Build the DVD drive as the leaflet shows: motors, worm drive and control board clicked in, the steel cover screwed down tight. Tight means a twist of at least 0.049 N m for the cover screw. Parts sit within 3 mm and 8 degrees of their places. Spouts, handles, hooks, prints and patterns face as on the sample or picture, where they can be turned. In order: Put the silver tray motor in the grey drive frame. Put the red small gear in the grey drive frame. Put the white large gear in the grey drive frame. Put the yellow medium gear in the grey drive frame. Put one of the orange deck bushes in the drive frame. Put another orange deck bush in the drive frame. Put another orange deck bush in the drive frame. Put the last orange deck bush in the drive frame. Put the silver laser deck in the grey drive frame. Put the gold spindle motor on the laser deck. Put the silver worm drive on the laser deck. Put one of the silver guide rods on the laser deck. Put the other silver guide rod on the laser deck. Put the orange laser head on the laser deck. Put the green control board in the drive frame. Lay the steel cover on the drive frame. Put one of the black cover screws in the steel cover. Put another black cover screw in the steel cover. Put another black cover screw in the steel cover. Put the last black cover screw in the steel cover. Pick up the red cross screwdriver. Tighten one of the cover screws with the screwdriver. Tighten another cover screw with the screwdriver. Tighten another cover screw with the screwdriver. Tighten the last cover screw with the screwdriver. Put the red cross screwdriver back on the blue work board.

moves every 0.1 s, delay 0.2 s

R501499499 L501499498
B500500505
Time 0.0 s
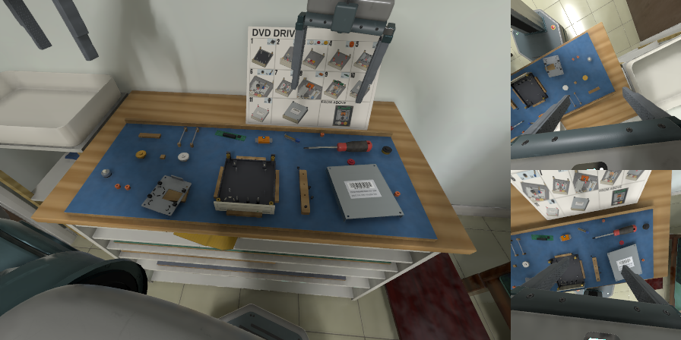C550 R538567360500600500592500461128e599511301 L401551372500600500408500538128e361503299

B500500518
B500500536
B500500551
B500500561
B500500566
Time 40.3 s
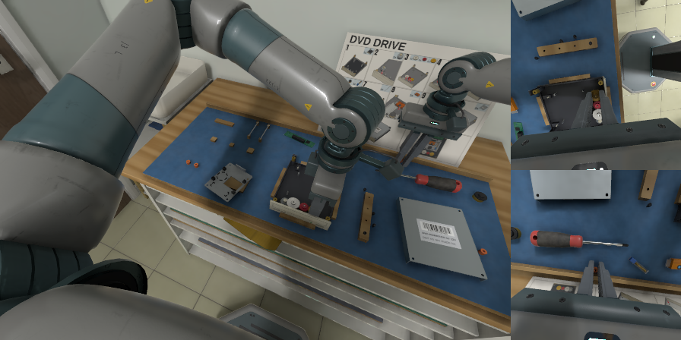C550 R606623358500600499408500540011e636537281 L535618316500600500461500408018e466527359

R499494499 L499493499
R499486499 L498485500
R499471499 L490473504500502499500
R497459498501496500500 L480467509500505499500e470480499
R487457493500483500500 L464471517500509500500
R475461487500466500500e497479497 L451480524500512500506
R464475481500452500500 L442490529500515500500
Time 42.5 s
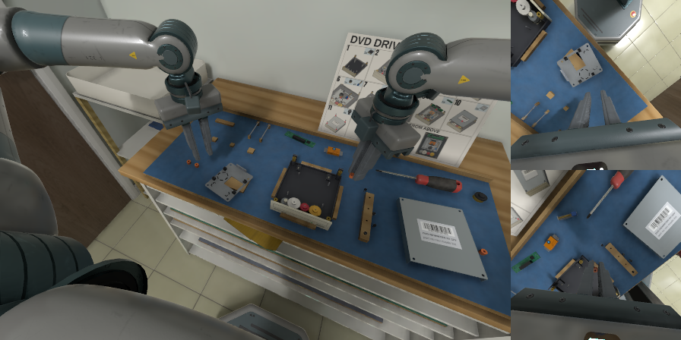C550 R559607333501600500532500405011e629529286 L463609353501600500414500450024e380536338

R466517480499451500500 L496517502
R475527485500464500500
R486529491500479501500 L500503499501500500500
R494525494
R499516497
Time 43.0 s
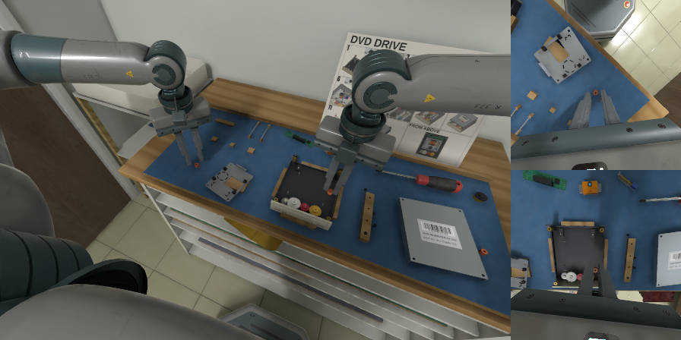C550 R544611325500600500588500452011e622533294 L457618356500600499411500455024e376541336

R500508498
hold
hold
hold
hold
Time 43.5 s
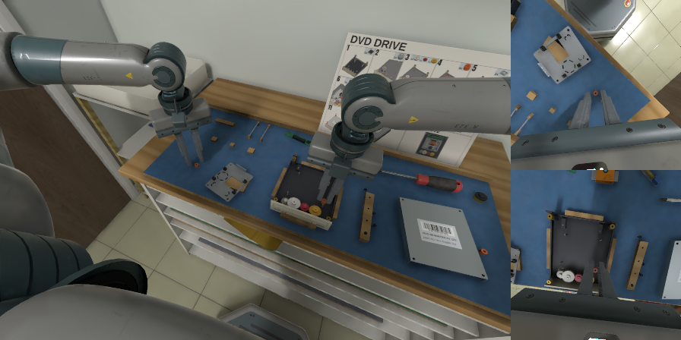C550 R543617324500600500592500461011e622538295 L457618356500600500411500455024e375541335

hold
R501499499 L502498498
R502500499
L502498498
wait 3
L501500499
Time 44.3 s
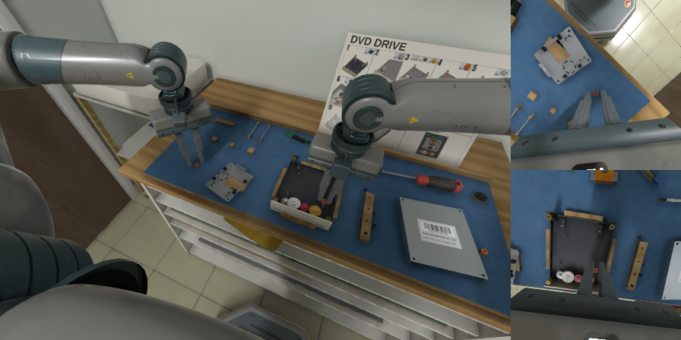C550 R543618324500600500592500460011e622538295 L457618356500600500411500455024e376541336

R501500498 L500502499
R501501498 L500505499
L500506499
R501502498 L500507499
R501502498 L500507499
R501503498 L500507499
R501503499 L500507499
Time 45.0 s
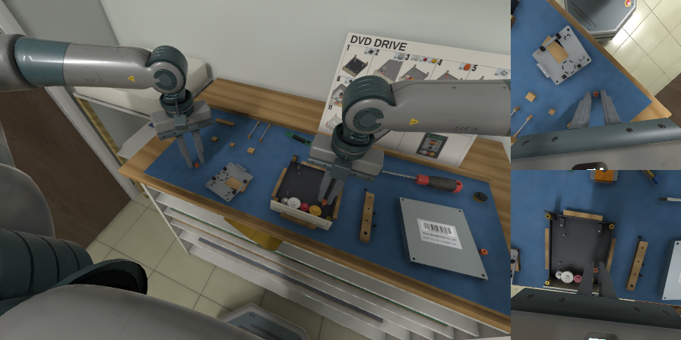C550 R543618324500600500592500460011e622539295 L457620356500600500411500455024e376542336

R500504499 L501506499
R500505499
R500506499 L501501499500500500476
R501507499e499503501
R501506499
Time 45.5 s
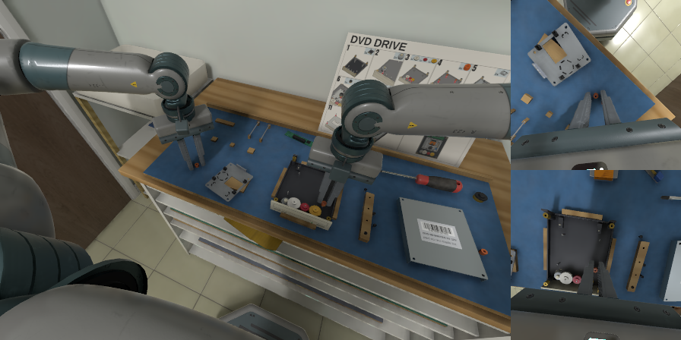C550 R543620324500600500592500460011e622540295 L457623356500600500411500455024e376543336

hold
R500501499500500500510
R500500498500500500506
hold
hold
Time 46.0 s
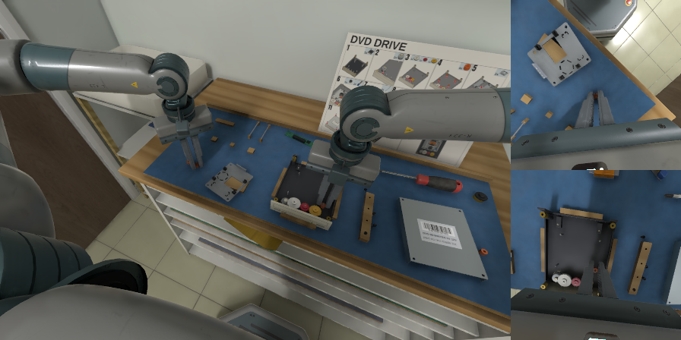C550 R543622324500600500592500460011e622541295 L457623356500600500411500455011e376543336

R501499499
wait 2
R500492499 L500494499
R501483499 L500486498
R503467498501501500500 L500473498
R509457495501504500500 L503462497500502500500e503485500
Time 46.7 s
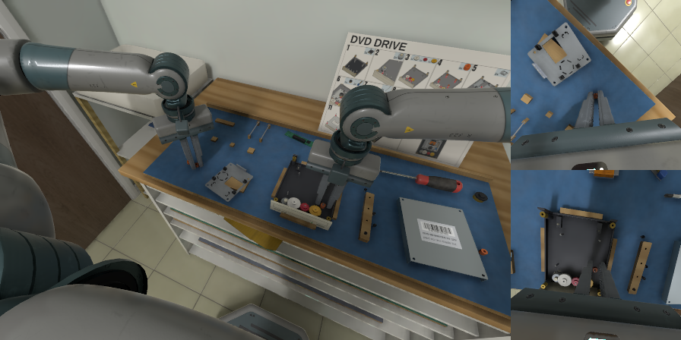C550 R543621324500600500592500460017e622541295 L457623356500600500411500454011e376543336

R525459489500512500500 L517459492500507500500e513479508
R543469482500521500500 L534462486500513500500e528475519
R559482477500529500500 L550473479500519501500
R566491474500532500507e548493447 L561484475500523501500
R568497473499534500500e547496443 L565493473500525500500
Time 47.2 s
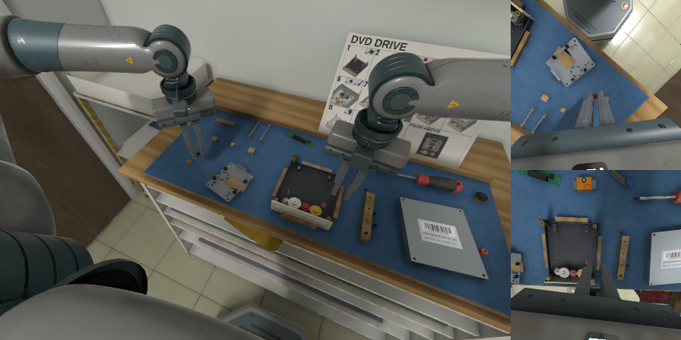C550 R552608321500600500585500448017e628532289 L463610354500600500408500462011e379537337

R568498472499534500500e544499440 L566498472500526499500
R567499472499534500500 L566499472500526499500
R568499472500534499500 L567499472500526499500
R568499472500534499500 L568499471499526500500e577491526
R568500472500534499500 L568500472499526500500e579491521
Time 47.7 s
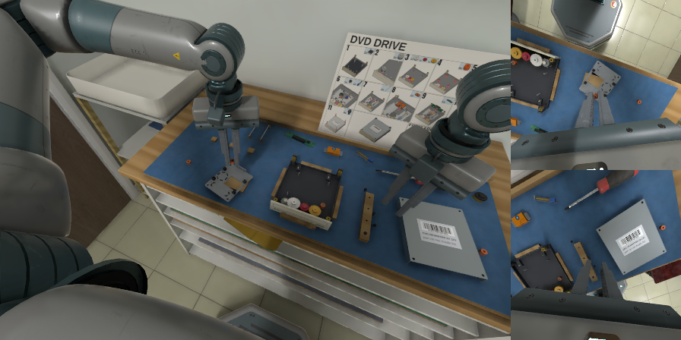C550 R578607311499600500553500415024e647531266 L488607344500600500400500495011e402530351

R568500472500534500500 L567502472500526499500
R568500473500534500500 L564506473500525499500
R568500473500533500500e518512434 L551517478500520499500
R565503474499532499500e514510439 L537527484500515499500
R555515477499528499500 L520529490
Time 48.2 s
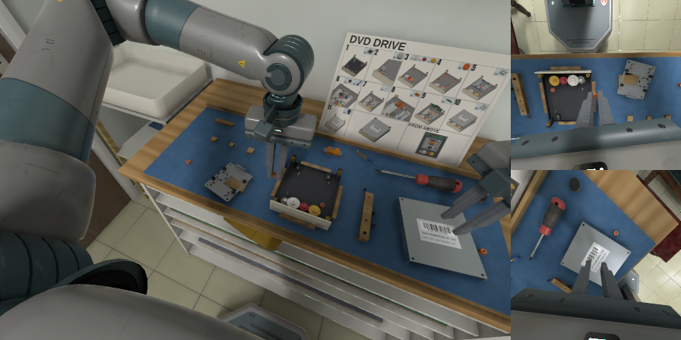C550 R602607302499600501514501401024e659535239 L511608335499600500404499527011e432527360

R541526482500522499500 L509525495
R525530489500514499500 L502515498
R513527494
R504517498
R500509499
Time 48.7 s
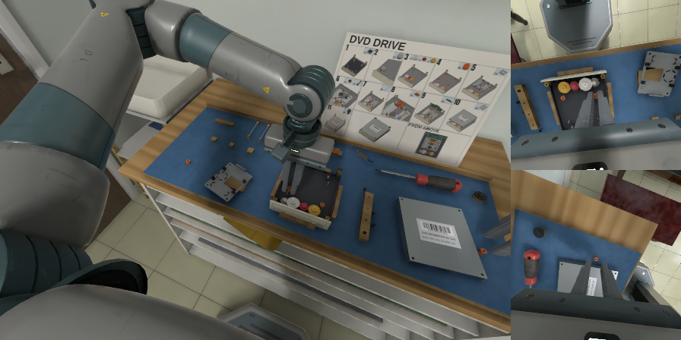C550 R622613294499600500479500402024e663540219 L521617331500600500408500539011e444533362

hold
hold
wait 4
R497498500 L497500500
L497500501
hold
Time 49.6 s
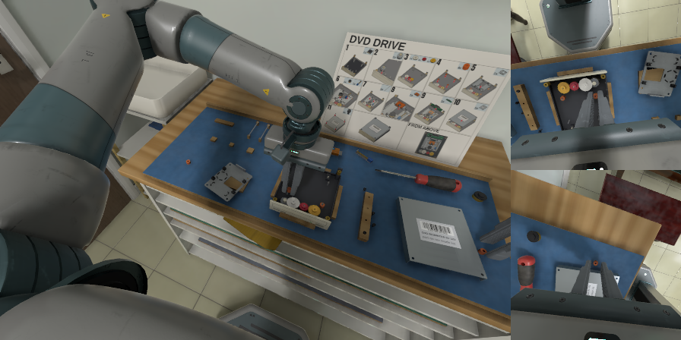C550 R624618293500600500476500403024e663542218 L521618331500600500408500539011e444533362

hold
R499499500
hold
L499499499
hold
R499501500 L499500499
R499504500 L498501500
R499506500
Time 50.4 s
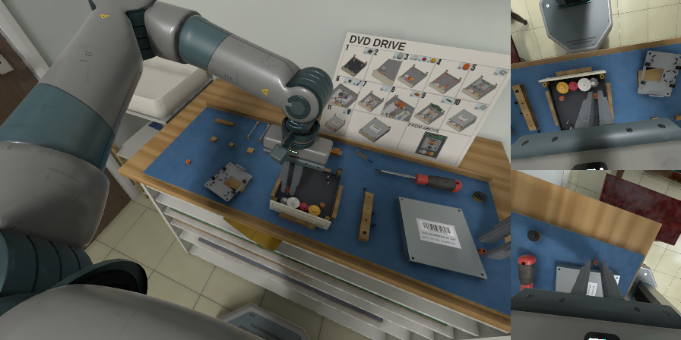C550 R623618294500600500476500403024e663542219 L521618331500600500408500539011e444534362

R498507499 L498502500
R498506499 L498502500
R498506499 L498503500
R499506500 L499503500
R499507500 L499504500
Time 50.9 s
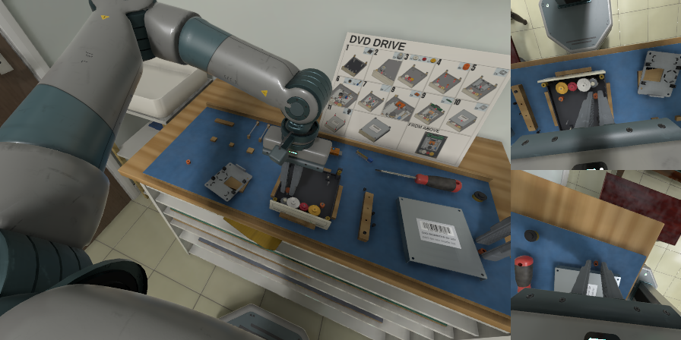C550 R623620294500600500476500403024e663543219 L520619331500600500408500539011e444534362

R499505500 L499505500
R499503500500500500476 L499506499
L499506499
R499499499 L499506499
hold
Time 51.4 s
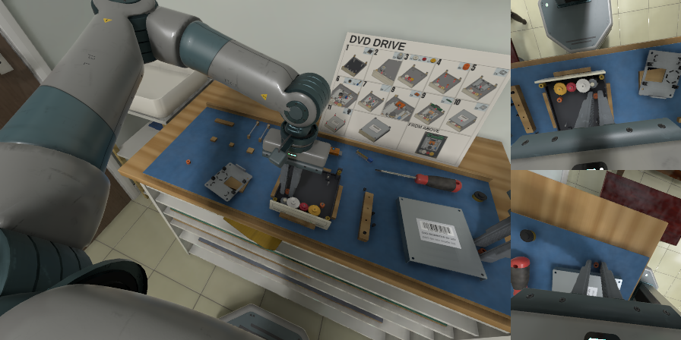C550 R623623294500600500476500403010e663544219 L520621331500600500408500539011e444536363

L499503500500500500510
L499501500500500500506
hold
hold
hold
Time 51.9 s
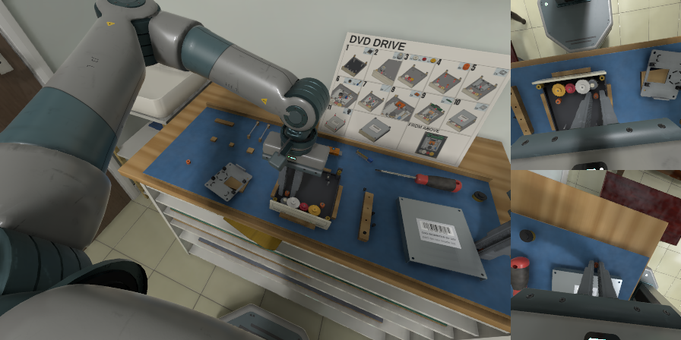C550 R623623294500600500476500403010e663544219 L520623331500600500408500539017e444537363

hold
R499494500 L499492499
R499487500 L498483499
R499474500 L495468501e493478496
R496463501500498500500 L489458503e485471494
R486458507500493500500 L473460510
R472458515500486500500e494476529 L456469516
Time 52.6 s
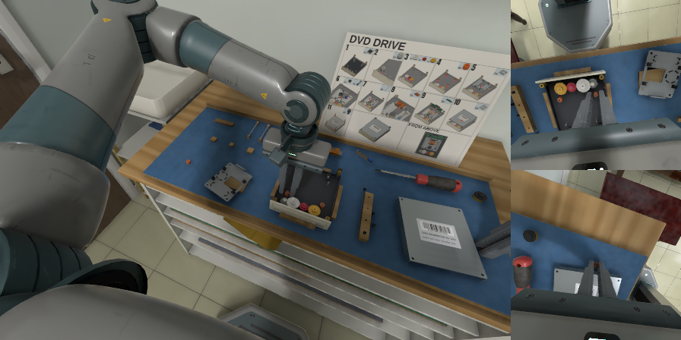C550 R623620294500600500476500403010e663543219 L520619331500600500408500539017e443534362

R457470524499478500500 L441482522
R446481531499472500500 L434492525500500500507
R441492534500469500500 L432497526
R439497535500468500500e479490568 L432499525e425511478
R439499535501468500500e475491568 L432499525e427510473
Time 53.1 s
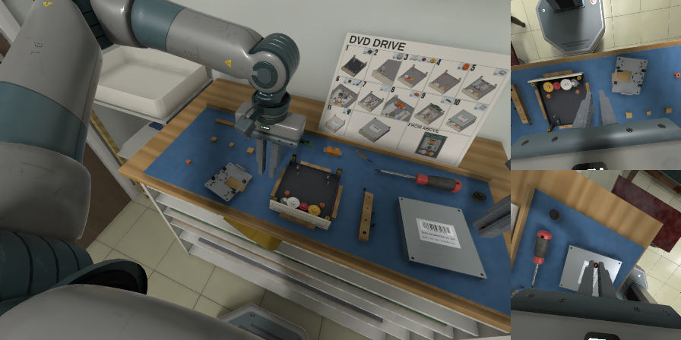C550 R613607300500600500496500400010e661536231 L504608338501600500408501539024e423529359

R439499535501468500500e471492568 L432499525e429511469
R439499535500468500500e468495566 L432499525e431512466
R438499535500468501500e465497565 L432500525
R438500535500468501500e461497563 L432501525
R438500535501468501500 L434504524
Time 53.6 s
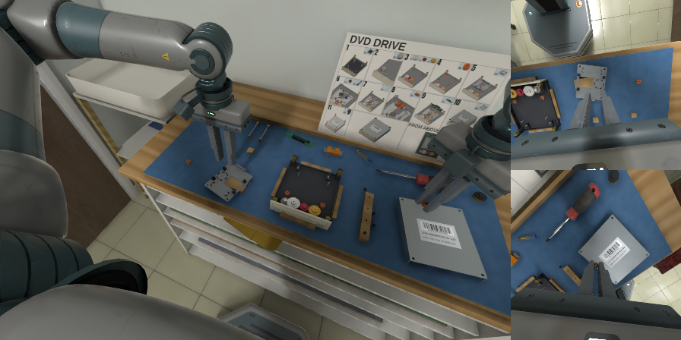C550 R590606314501600500539500408010e652532257 L478607348501600500408501539024e393533348

R439499535501468501500 L442514520
R440499535501468500500 L454524516
R441503535501468500500 L471529510
R444509533500469500500 L486526505
R455520525500476501500 L495517501
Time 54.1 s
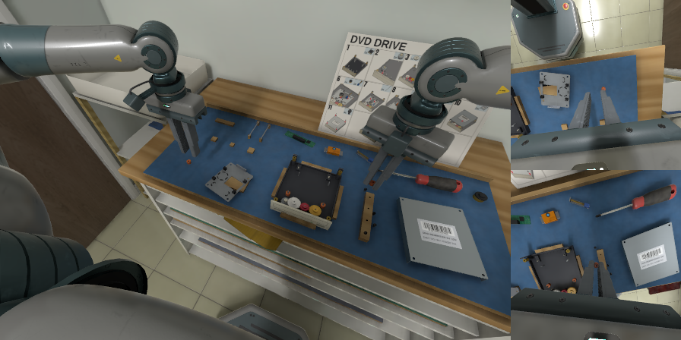C550 R566606328500600500574500433010e636531281 L454611357501600500408501539024e372540333

R469529517501484501500e473519526
R484530508501491501500
R494524503
R498515500
hold
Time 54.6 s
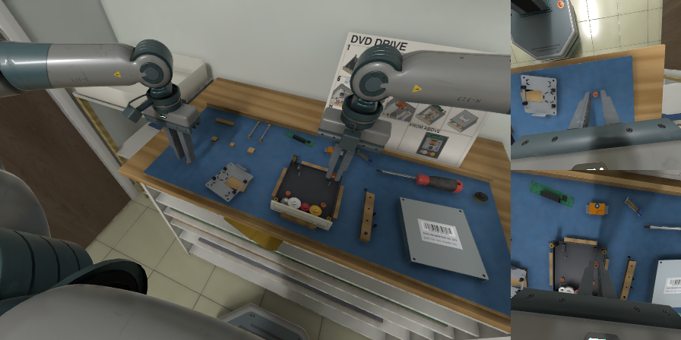C550 R549614338500600499591500459010e622536295 L450618358500600500408500539024e370544331

hold
hold
hold
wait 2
R502499498 L502499499
R503499498
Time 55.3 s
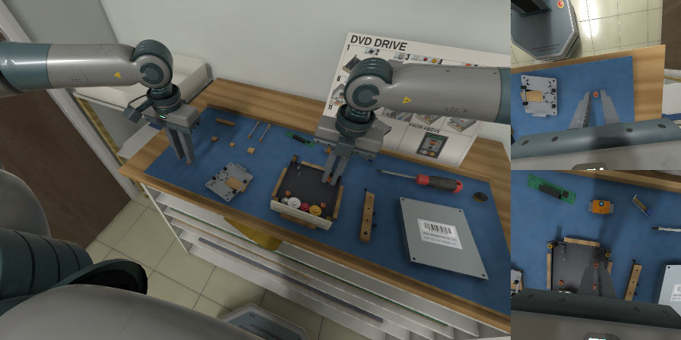C550 R548618338500600500592500461010e621539295 L450618358500600500408500539024e370544331

L502499498
hold
hold
hold
hold
R501500498 L501501499
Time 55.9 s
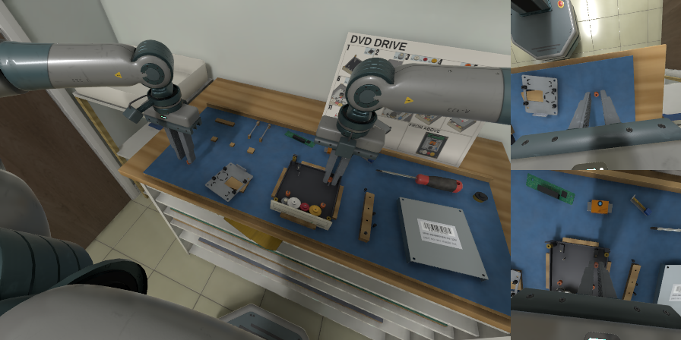C550 R549618338500600500592500460010e622539295 L451618358500600500408500539024e370544331

L501503499500501500500
R501501498 L500505499
R501501498 L500506499
R501501497 L499506499
R501502498 L500507499
R500503498 L500507499
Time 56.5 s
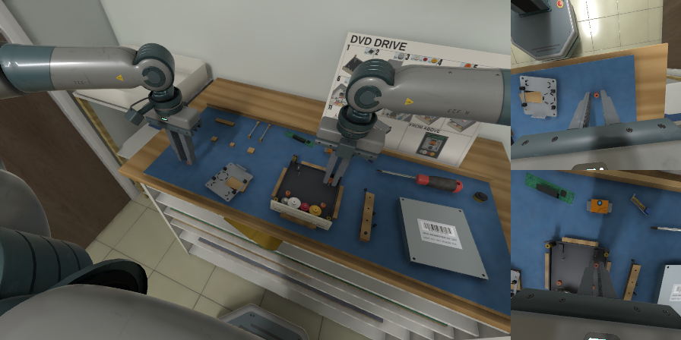C550 R549618338500600500592500460010e622539295 L451620358500600500408500540024e371544331

R500503499 L500507499
R500504499 L500505499
R500504499 L501502499500500500476
R501505498 L501500499
R501505498
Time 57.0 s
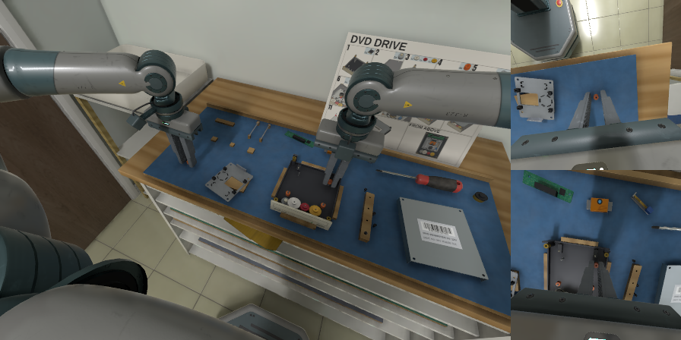C550 R549619338500600500592500460010e622540295 L451623358500600500408500540024e371545331

R501506498
R500506499 L500499499
hold
R500502499500501500510
R501500499500501500507
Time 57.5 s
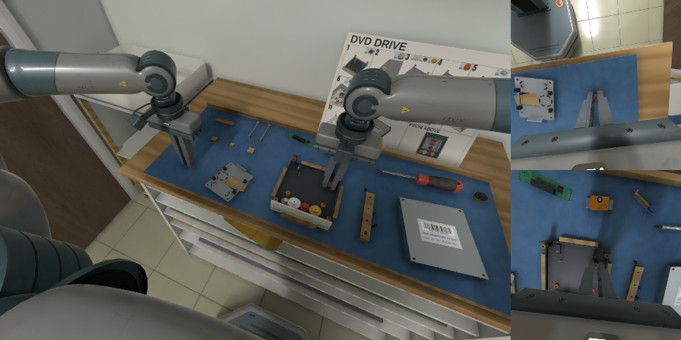C550 R549622337500600500592500460010e622541295 L451623358500600500408500540010e371545332

hold
hold
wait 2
R500492499 L501493499
R500483499 L501486499
R502467499 L501473499e501489500
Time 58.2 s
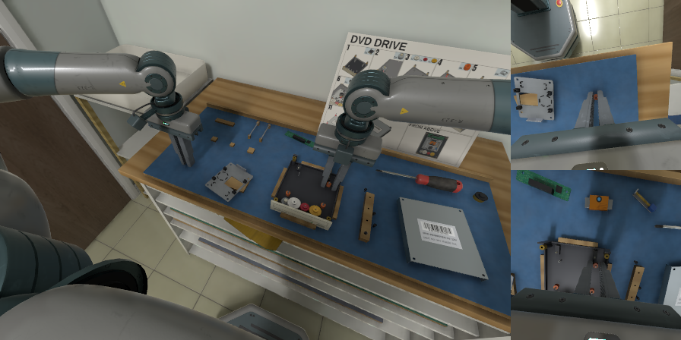C550 R549622337500600500592500460017e622542295 L451623358500600500408500540010e371545331

R508457498 L503462498e503485501
R525457496501502500500 L517458496e514480511
R544467494500504500500 L535460493
R560480493500506500500 L553472490
R569490492500507500511 L565483488
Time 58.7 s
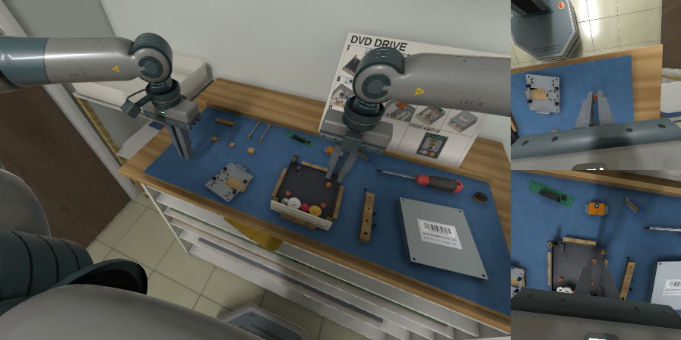C550 R552611337500600500591500459017e624535293 L452614358501600500408501540010e371541331

R571496492500507500500e539501458 L569493487e563483542
R571498491500508500500e537502457 L571497487e566484539
R571498491500508500500e534503457 L571499487e569485536
R572499491500508499500e531505458 L571499487e571489533
R573499491500507499500e528506459 L572499486e573490529
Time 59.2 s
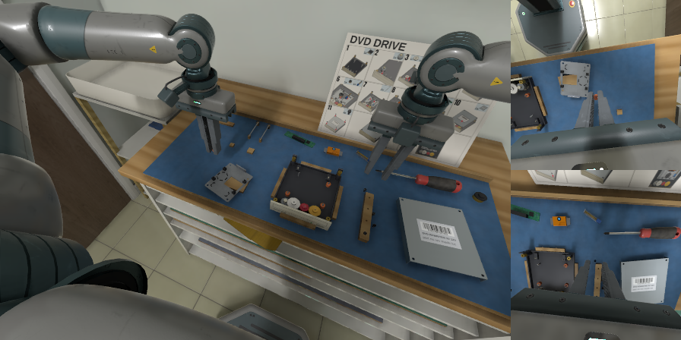C550 R576607335500600500587501451028e639534277 L475607354499600500408500540010e391534346

R573500491500507499500e525506461 L572499486e574493525
R572500492500507500500e522506462 L572499486e575492520
R571499492500508500500 L572500487
R571499492500508500500 L571502487
R571499492500508499500 L568507488
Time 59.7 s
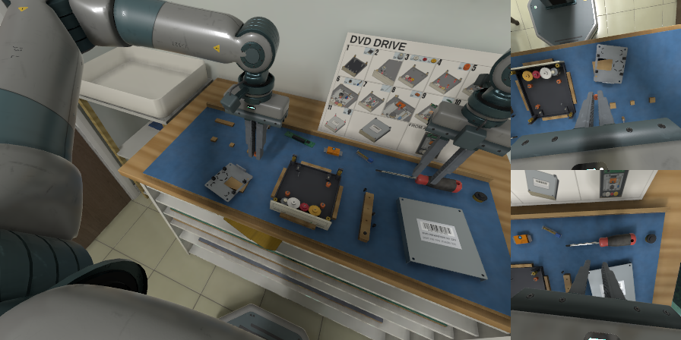C550 R604606332500600500582500443028e650536260 L503607350499600500408500540010e419529358

R571501491500507499500 L555518490
R569504492500507499500 L539528492
R559515493500506499500 L522530495
R545526495500505499500e505512489 L509525497e512514503
R527530496 L502515499
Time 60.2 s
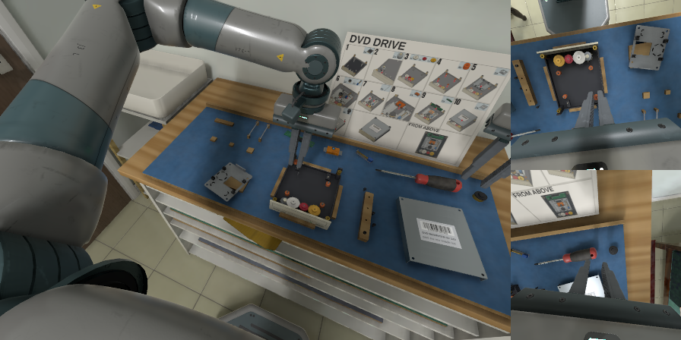C550 R632607330499600500576501435028e656538248 L527611346499600500408499540010e445531362

R513527498
R504517499
R501508499
L499500500
hold
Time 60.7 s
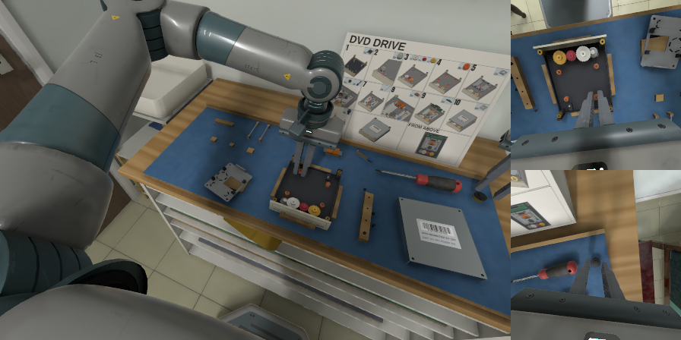C550 R644617328500600500573500431028e658543244 L530618346500600500408500540010e448534362

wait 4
R498499500 L498499499
R497498500 L497499500
hold
R497498500
hold
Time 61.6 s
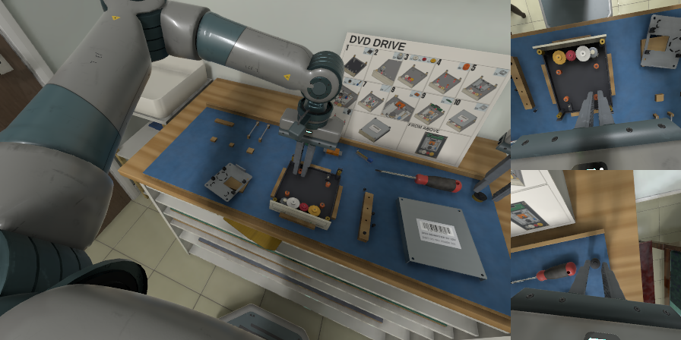C550 R644618328500600500573500431028e658543244 L530618346500600500408500540010e448534362

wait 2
L498500500
L498502500
L498505500500499500500
L498506500
L498507500
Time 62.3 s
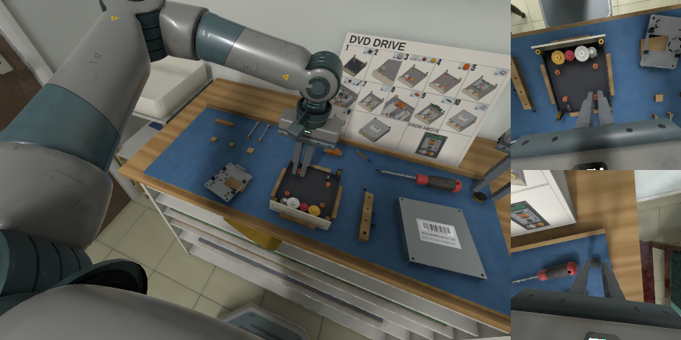C550 R644618328500600500573500431028e658543244 L529618346500600500408500540010e447534362

L499506500
L499507500
L499507500
L499506499
hold
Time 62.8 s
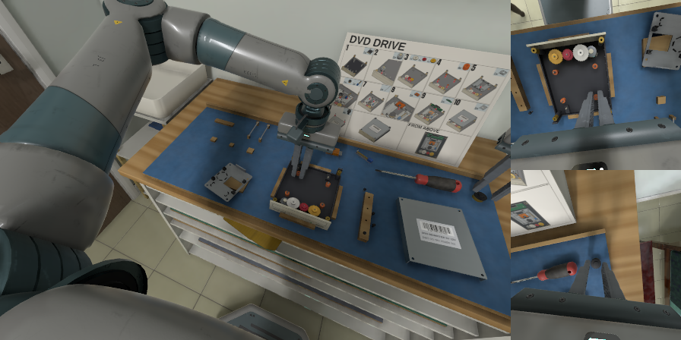C550 R644618328500600500573500431028e658543244 L529621346500600500408500539010e448536363

L499501499500500500510
L499500499500500500507
hold
hold
hold
